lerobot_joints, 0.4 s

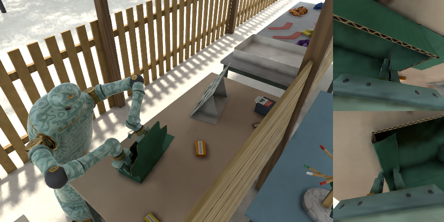R joints 128 33 -106 111 -118 82 -114, 569 -98 74, 32 10 -94, 13 98 15, 26. L joints 129 30 -117 114 -138 77 -109, 609 118 48, 56 0 -83, 0 100 0, 2. Torso joints 141. Base. Camera 1064 -776 1178, -28 71 -65, 94 35 -3
{"right_j1.pos": 128.3, "right_j2.pos": 32.6, "right_j3.pos": -106.5, "right_j4.pos": 111.4, "right_j5.pos": -118.3, "right_j6.pos": 81.8, "right_j7.pos": -114.4, "right_grip.pos": 24, "left_j1.pos": 129.5, "left_j2.pos": 30.0, "left_j3.pos": -117.0, "left_j4.pos": 113.6, "left_j5.pos": -138.0, "left_j6.pos": 76.8, "left_j7.pos": -109.3, "left_grip.pos": 2, "t1.pos": 140.9, "forward.pos": 0.0, "left.pos": 0.0, "turn_left.pos": 0.0}

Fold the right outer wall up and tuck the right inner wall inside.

{"right_j1.pos": 129.4, "right_j2.pos": 27.6, "right_j3.pos": -114.8, "right_j4.pos": 116.1, "right_j5.pos": -134.5, "right_j6.pos": 84.7, "right_j7.pos": -103.8, "right_grip.pos": 11, "left_j1.pos": 129.3, "left_j2.pos": 30.2, "left_j3.pos": -117.0, "left_j4.pos": 113.8, "left_j5.pos": -138.3, "left_j6.pos": 76.4, "left_j7.pos": -109.2, "left_grip.pos": 0, "t1.pos": 140.2, "forward.pos": 0.2, "left.pos": 0.0, "turn_left.pos": 0.0}
